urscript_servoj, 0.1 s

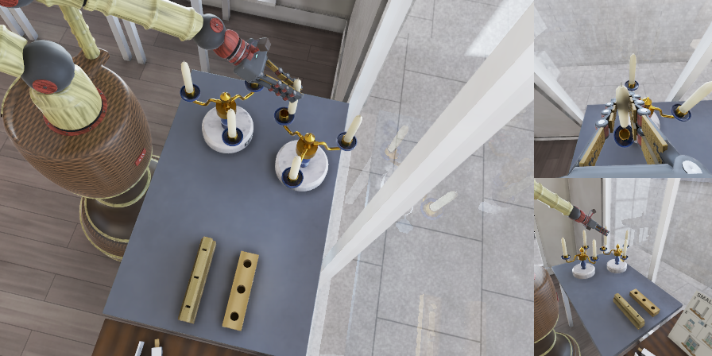R joints -30 -46 96 71 105 -17 86, 615 248 306, 81 14 -57, 17 -98 0, 21. Torso joints 249. Camera 762 -411 1247, -11 38 -92, 92 39 5
servoj([-0.5254, -0.7978, 1.6798, 1.2386, 1.8384, -0.2996, 1.4931])
rq_move(214)
set_torso([0.249])

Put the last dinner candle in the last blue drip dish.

servoj([-0.5293, -0.8155, 1.6919, 1.2483, 1.8143, -0.3007, 1.5205])
rq_move(232)
set_torso([0.250])
